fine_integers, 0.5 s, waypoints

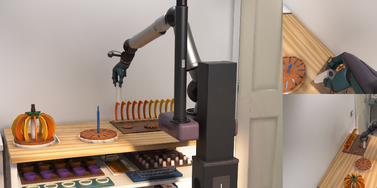R 525 243 281, -2 -1 -100, 99 17 -2, 20, tips 15 28 124, 24 63 125, 6 64 125, -10 43 56, -22 42 50. Base. Camera -1805 968 637, 93 -34 -17, -34 -94 0
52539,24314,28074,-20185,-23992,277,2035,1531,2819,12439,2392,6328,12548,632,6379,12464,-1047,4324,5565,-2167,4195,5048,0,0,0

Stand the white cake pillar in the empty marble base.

50448,36255,29269,-20218,-24015,33,634,1645,3941,12146,2275,5626,12347,619,6143,12421,-1072,4350,5531,-2116,4194,5044,-61,-32,2
